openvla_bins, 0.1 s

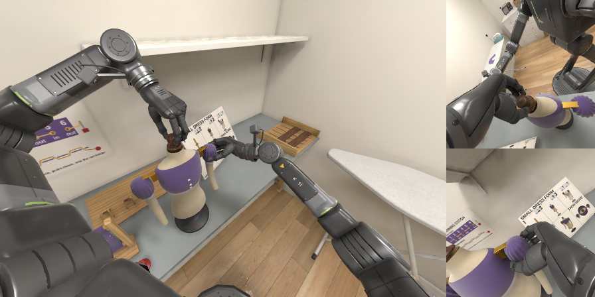R -50 17 562, -92 38 7, -19 -60 77, 49, tips 15 15 124, 21 79 125, 4 78 125, -13 73 121, -28 74 109. L -144 -31 420, -1 77 64, -89 -29 34, 25, tips 16 -26 124, 24 -66 125, 6 -66 125, -10 -41 57, -21 -41 52. Base. Camera 690, 0 -77 -63

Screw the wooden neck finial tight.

128 128 128 128 128 128 91 128 128 128 128 128 128 128 128 128 128 128 128 128 128 128 128 128 128 128 156 151 26 128 128 128 128 128 128 128 128 128 128 128 128 128 128 128 128 128 128
